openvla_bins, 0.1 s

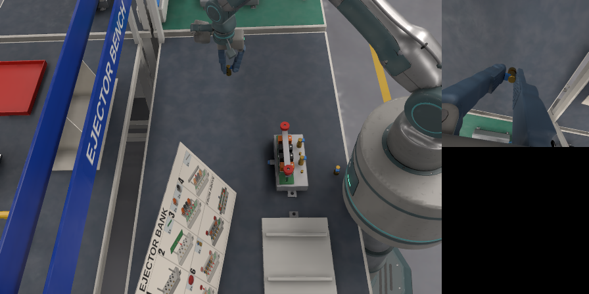R 18 -262 1417, 6 55 83, -100 2 6, 19. Base. Camera 1227, -6 -56 -83

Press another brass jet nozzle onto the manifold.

128 128 129 128 128 128 27 124 131 128
